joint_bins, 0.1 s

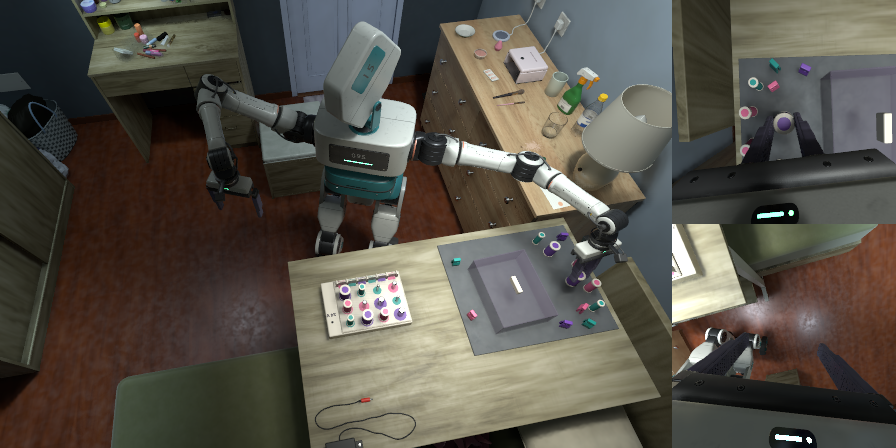R joints -15 124 30 107 -56 91 -149, 381 -355 252, 0 0 -100, 0 -100 0, 128. L joints 105 91 -89 50 -97 88 -12, 326 794 139, 21 12 -97, 50 -87 0, 37. Torso joints 304. Base. Camera 1007 124 1375, -49 -12 -86, -22 98 -1

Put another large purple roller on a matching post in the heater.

128 128 128 128 128 128 128 255 129 130 132 145 126 136 142 53 128 128 128 128
